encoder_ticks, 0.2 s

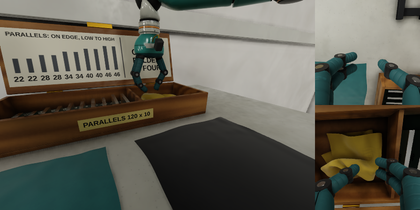R joints 99 55 -71 79 93 -90 -44, 577 -194 85, 0 0 -100, 0 100 0, 27, tips 0 -23 146, 12 21 146, -12 22 146. L joints 139 89 -121 117 -71 73 46, 425 305 134, 1 0 -100, 100 1 1, 36, tips 0 27 146, 12 -26 147, -12 -26 147. Torso joints 441. Base. Head -25 20. Camera 189 -39 171, 85 -40 -34, -42 -91 0
3176,2675,1237,2949,3103,1020,1545,27,0,-23,146,12,21,146,-12,22,146,3630,3055,670,3379,1245,2875,2575,36,0,27,146,12,-26,147,-12,-26,147,441,0,0,2048,1763,2275

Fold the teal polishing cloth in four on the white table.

3196,2682,1249,2942,3115,993,1538,29,0,-23,146,12,23,146,-12,23,146,3630,3055,670,3379,1245,2875,2575,36,0,27,146,12,-26,147,-12,-26,147,441,0,0,2048,1763,2276
